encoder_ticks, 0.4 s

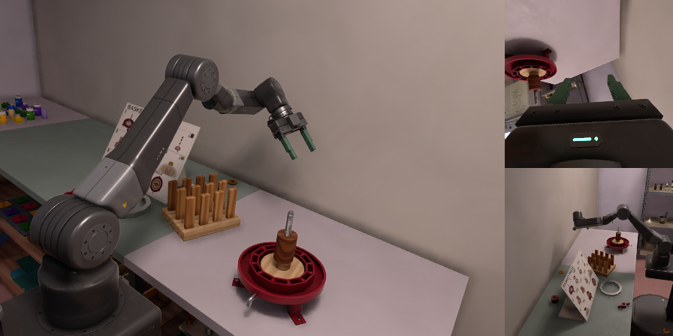R joints -8 59 41 -44 92 -57, 746 -105 276, -5 -71 -70, 94 -28 21, 70. Torso joints 452. Base. Camera -245 -596 643, 77 52 -38, 60 -80 11
1954,2718,2510,1546,3095,1396,70,452,0,0,2048

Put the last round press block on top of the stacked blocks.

1944,2828,2343,1451,3173,1195,70,452,0,0,2048
